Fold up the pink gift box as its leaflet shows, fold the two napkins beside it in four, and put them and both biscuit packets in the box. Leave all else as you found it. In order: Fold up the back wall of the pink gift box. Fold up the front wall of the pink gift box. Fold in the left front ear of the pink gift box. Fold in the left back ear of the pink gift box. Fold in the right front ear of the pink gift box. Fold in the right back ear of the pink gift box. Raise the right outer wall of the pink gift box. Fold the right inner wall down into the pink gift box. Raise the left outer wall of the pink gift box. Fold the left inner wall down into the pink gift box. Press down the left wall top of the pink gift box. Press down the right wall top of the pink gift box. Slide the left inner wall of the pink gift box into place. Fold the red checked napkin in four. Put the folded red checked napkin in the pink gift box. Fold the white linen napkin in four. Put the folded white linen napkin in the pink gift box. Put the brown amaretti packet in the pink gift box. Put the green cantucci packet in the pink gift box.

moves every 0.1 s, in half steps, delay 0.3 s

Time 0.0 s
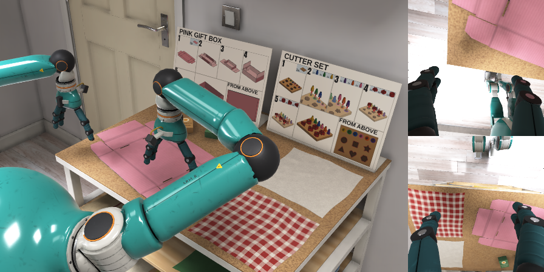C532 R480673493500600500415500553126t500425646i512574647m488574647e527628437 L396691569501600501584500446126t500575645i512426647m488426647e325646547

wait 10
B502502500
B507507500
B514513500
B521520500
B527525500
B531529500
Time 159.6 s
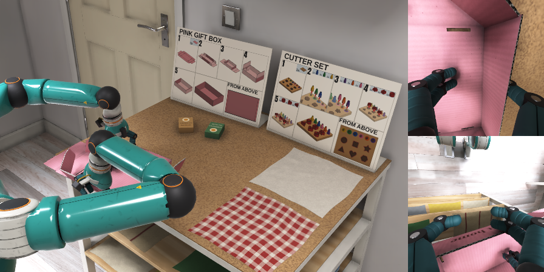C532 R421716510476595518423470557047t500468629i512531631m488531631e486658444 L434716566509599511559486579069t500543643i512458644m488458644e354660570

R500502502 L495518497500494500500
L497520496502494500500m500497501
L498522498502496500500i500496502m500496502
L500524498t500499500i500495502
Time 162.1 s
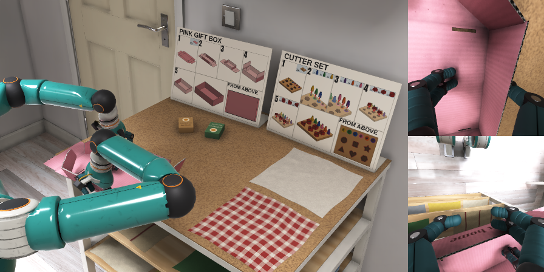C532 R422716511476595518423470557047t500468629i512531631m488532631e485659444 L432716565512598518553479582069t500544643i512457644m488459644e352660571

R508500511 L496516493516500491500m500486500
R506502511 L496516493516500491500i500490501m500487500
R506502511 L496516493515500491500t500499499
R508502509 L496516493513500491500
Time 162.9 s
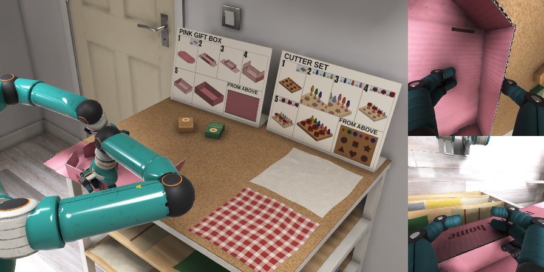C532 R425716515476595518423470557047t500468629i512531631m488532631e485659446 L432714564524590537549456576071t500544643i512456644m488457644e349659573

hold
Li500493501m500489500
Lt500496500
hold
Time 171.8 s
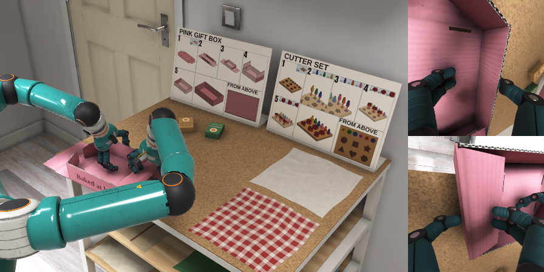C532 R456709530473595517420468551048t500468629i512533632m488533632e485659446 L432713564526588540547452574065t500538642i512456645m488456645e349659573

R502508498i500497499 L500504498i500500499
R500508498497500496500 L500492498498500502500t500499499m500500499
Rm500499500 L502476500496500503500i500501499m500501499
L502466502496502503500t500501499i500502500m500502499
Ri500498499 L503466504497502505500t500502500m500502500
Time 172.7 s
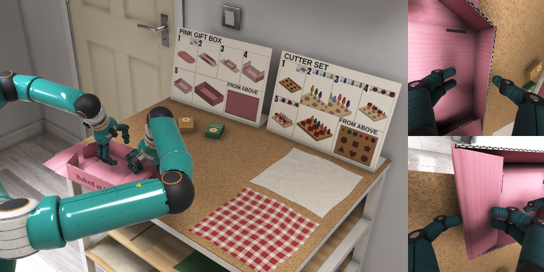C532 R456709530475595517420470551047t500468629i512531631m488531631e485658447 L432707564524589538549455575065t500538642i512457644m488457643e349656572

Ri500499500m500499500 L492488481480500512500t500501500
Rm500500499 L489490476480500514500
L486492470478500515500
L485492466476500515500
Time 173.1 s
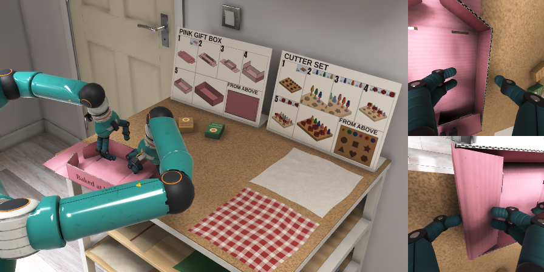C532 R456710530475595517420470551046t500468629i512531630m488532631e485658447 L431703563518594528551467579068t500542643i512458644m488458644e350654572

Ri500499500 L483494465477498517500
Ri500500501 L483496465475498517500
Rm500500501 L480500463475500517500
L478504462475500517500
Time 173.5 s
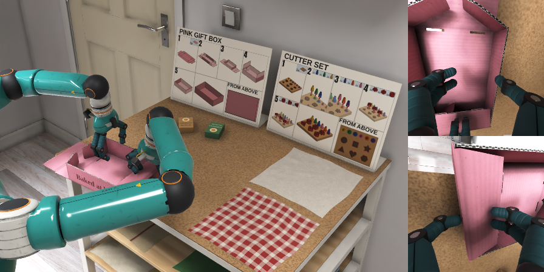C532 R456710530475595517420470551047t500468629i512531630m488532630e485658447 L428701556508599512554486583068t500543643i512458644m488458644e352654571

L478504460475500517500
L479506457475500517500
L480508461476500515500
L481508467478500515500e500506500
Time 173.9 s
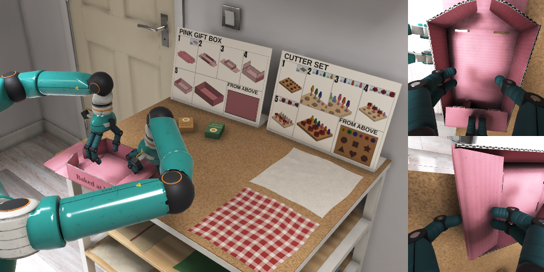C532 R456710530475595517420470551047t500468629i512531630m488532630e485658447 L424701547495600493554508584068t500543643i512458644m488458644e355656570

Ri500500501 L485510475480500514500e505492497
L490510482482500512500
L496510489484500509500
Ri500500501m500499500 L496514493485500509500
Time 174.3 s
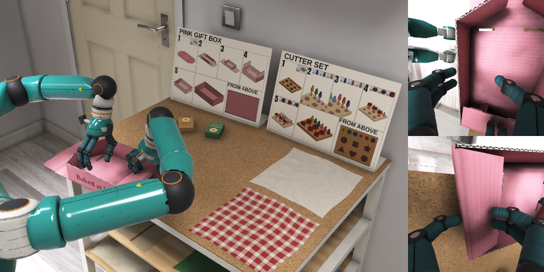C532 R456710530475595517420470551047t500468629i512531630m488532630e485658447 L419703538484596476552529580068t500543643i512458644m488458644e356658569

L500518498489500508500
L500526500493500505500
L500534500496500503500
L500536500496500501500
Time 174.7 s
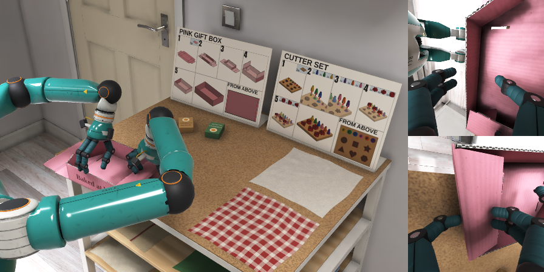C532 R456710530475595517420470551047t500468629i512531630m488532631e485658447 L417705535477590464549543576068t500543643i512458644m488458644e357660569

L500524500
hold
hold
L503500505
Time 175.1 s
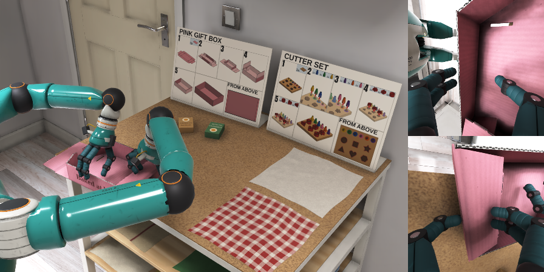C532 R456710530475595517420470551047t500468629i512531630m488532631e485658447 L417711535474588460548547574068t500543643i512458644m488458644e358664568

L506502509
L506504509
L506504509
L503506505
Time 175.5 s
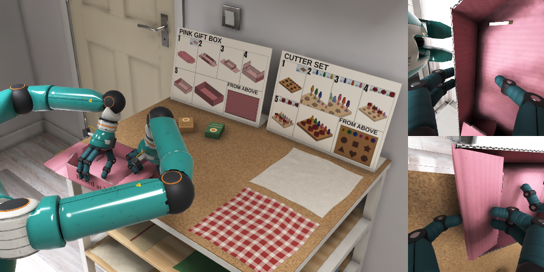C532 R456710530475595517420470551047t500468629i512531630m488532631e485658447 L417712535474588460548548574068t500543643i512458644m488458644e358665568

L503508504i500501500
Ri500501501m500499500 L500510502i500502500m500502500
L500512502
Li500503500
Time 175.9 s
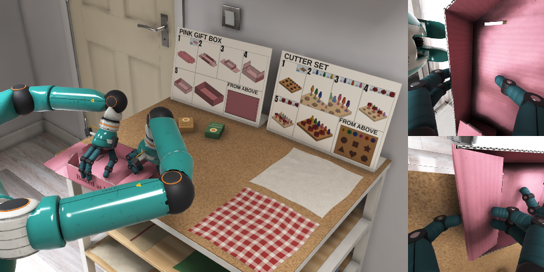C532 R456710530475595517420470551047t500468629i512531631m488532631e485658447 L418713537474588460548548573070t500543643i512456644m488457644e359665568

Lt500503501m500503500
Lt500504501i500504500
Lm500504500
Lt500505501
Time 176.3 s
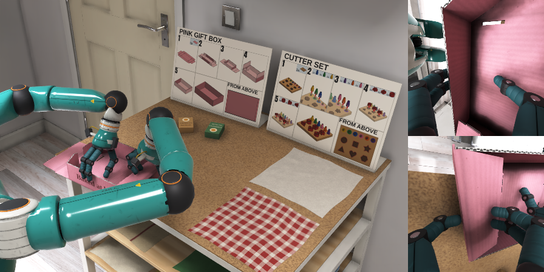C532 R456710530475595516419470551047t500468629i512532631m488531631e485658447 L419714537475588460548547574068t500541642i512456644m488456644e359665568

Li500505500
Ri500499500 Lt500506501m500504500
R502504500498500498500m500498500 L500510500m500505500
R500508500495502495500t500501500i500497500 L500512500t500506501i500505500
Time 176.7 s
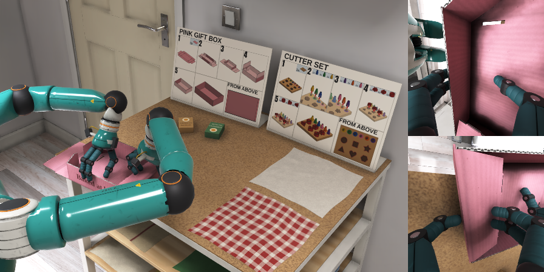C532 R456710530475596516419470551047t500468629i512532631m488531631e485658447 L419714537475588461548547574067t500541642i512456644m488457644e359665568

R500510500495502495500m500497500 Lt500507501
R502512500497500496500t500503500i500499500m500499500 L500514500i500505500
R504514499497498496500t500504500i500499500m500498500 Lt500508501
R504514499495498495500t500502500i500499499m500499500 Li500505500m500505500
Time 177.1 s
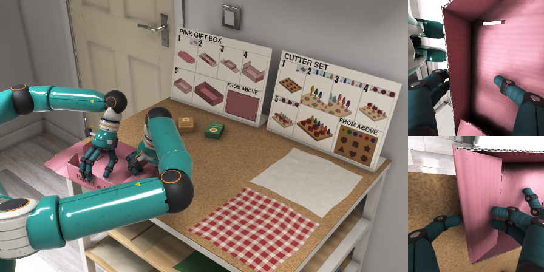C532 R456711530478596515419473553046t500468629i512531631m488531631e484658448 L418714537475588461549547574067t500541642i512457644m488457644e359665568

R504514499495500493500t500503500i500497499m500497500
R504512499495500493500t500502499i500496498m500497499 Lt500509502i500505500
R504512499495500493500t500502499i500497499
R504510499494500491500t500502500 Li500505500
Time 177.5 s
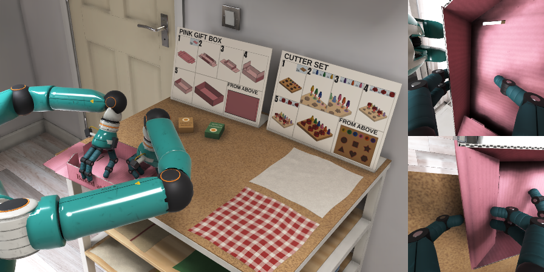C532 R457713529481597512418477553042t500471629i512530631m488530630e484659449 L418714537475589461549546574067t500541642i512458644m488458644e359665568

R506510499494500491500t500501500i500498500m500498500 Lt500509501
R506510499494500491500t500501500
R506510499494500491500
R506510499492500491500
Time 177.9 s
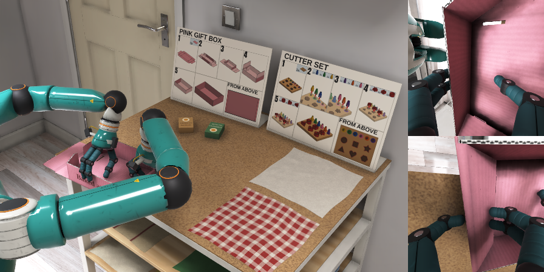C532 R457715529487599508417484554038t500474629i512528630m488528629e483658451 L418713537475589461549546574067t500541643i512458644m488458644e359665568

R506508499492500491500
R504506499495500493500t500501500i500498500m500498500
R506506499496500493500 Lt500509500
R505508497496500493500 Li500505499
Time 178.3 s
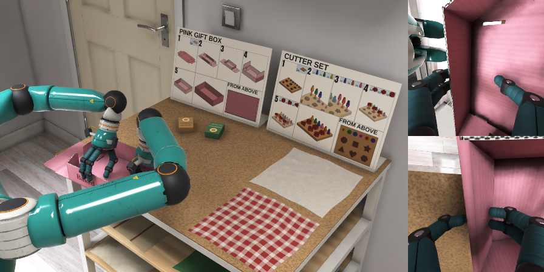C532 R458716528493600504416492554037t500474628i512528630m488528629e482658454 L418713537475589461549546574067t500542643i512458644m488458644e359665568

R506508499495500495500t500501500i500498500m500498500 Lm500504499
R506508499495500495500
L500514502t500509501
Rt500501500i500498500m500498500
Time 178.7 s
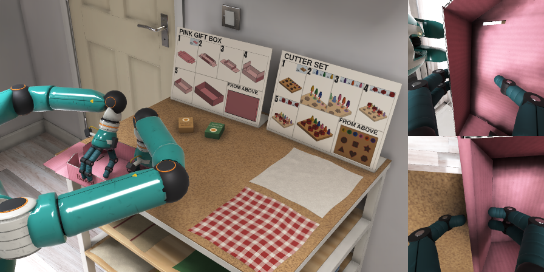C532 R459717528498600501416498554035t500475629i512527630m488527629e482657455 L418714537475589461549546574067t500542642i512458644m488458644e359665568

hold
Lm500504500
Ri500498500m500498500
hold
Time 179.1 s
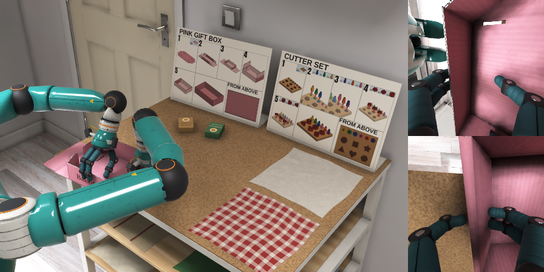C532 R459718527500600500416500554034t500476629i512526630m488527629e481657456 L418714537475589461549546574067t500542642i512458644m488458644e359665568

Ri500498500 Li500504500
Rt500501500i500498500m500498500
hold
Ri500498500m500498500
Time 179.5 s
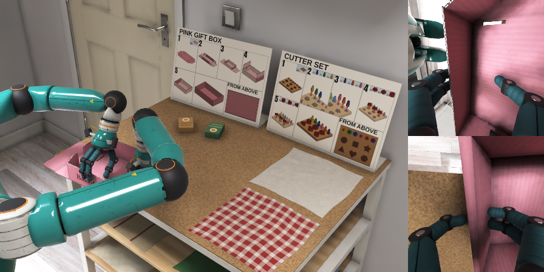C532 R459718527500600499416500554033t500476629i512526630m488526629e481657456 L418714537475589461549546574067t500542642i512458644m488458644e359665568

Rm500498500
Rt500501500i500498500 Lm500503500
Rm500498500
Ri500498500
Rm500498500
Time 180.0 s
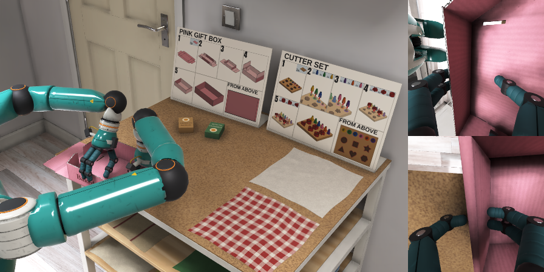C532 R459718527500600499416500554031t500477629i512525630m488525630e481657456 L418714537475589461549546574067t500542642i512458644m488458644e359665568

Ri500498500
Rt500501500i500497500m500497500
Rt500502499
Ri500496499m500496499
Rt500503499i500496499m500496499
Rt500503499i500496499m500496499 Lt500508502
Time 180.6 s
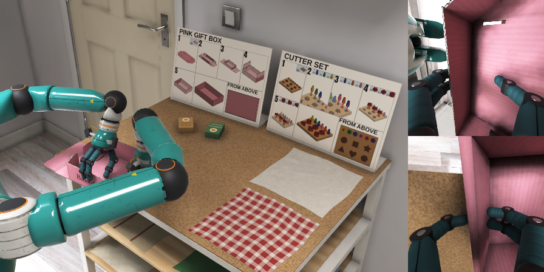C532 R459718527500600499416500554030t500478629i512524630m488525630e481657456 L418714537475589461549546574067t500542642i512458644m488458644e359665568

Rt500503499i500495499m500495499
Rt500503499i500495498
Rt500503499i500494498m500494498
Rt500503499i500494498m500494498 Lt500509501
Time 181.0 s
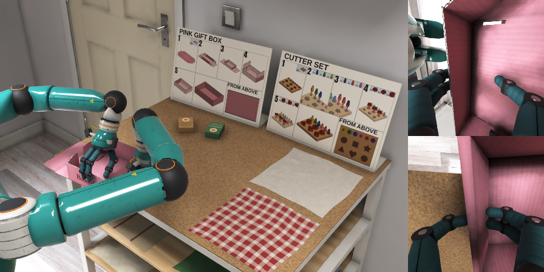C532 R459718528500600499416500554025t500481628i512523630m488523630e481657456 L418714537475589461549546574067t500542642i512458644m488458644e359665568

Rt500503499i500493498m500493498
Rt500503499i500493498m500493498
Rt500504499i500492498m500492498
Rt500505498i500492497m500492497 Lm500504500
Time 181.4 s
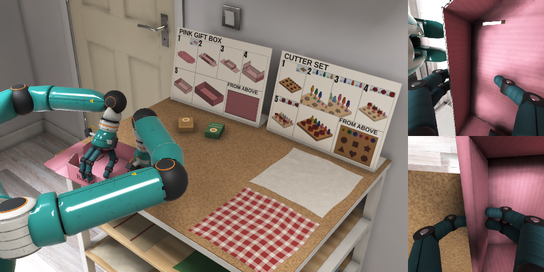C532 R459718528500600499416500554022t500483627i512522630m488522630e481657456 L419714537475589461549546574067t500541643i512458644m488458644e359665568

Rt500506498i500491497m500491497
Rt500506497i500491496
R504500499498500498500t500507497i500490496m500490496 Lt500509500
R504498497497500496500 Lm500504499
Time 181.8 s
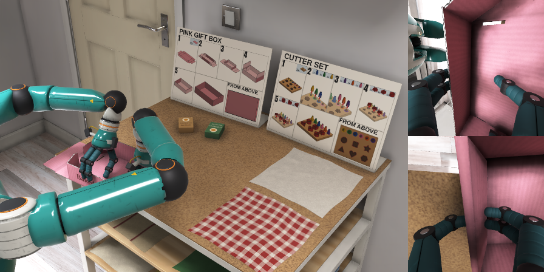C532 R459718528500600500416500554020t500484627i512521630m488521630e481657456 L419714537475589461549546574067t500541643i512458644m488458644e359665568

R505498497t500508496i500489495m500489495
R505498497
Rt500509495i500488495m500488495 Lt500509501
R504498499
Rt500510494i500488495m500488495
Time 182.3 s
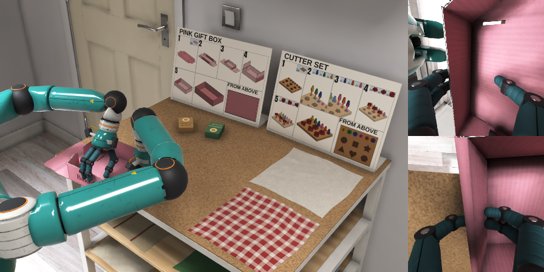C532 R459717527501600499416502554019t500485628i512521630m488521630e481657457 L419714537475589461549546574067t500542642i512458644m488458644e359665568

hold
Rt500511493i500487494m500488494
Rt500512493i500486494m500487494 Li500504499
hold
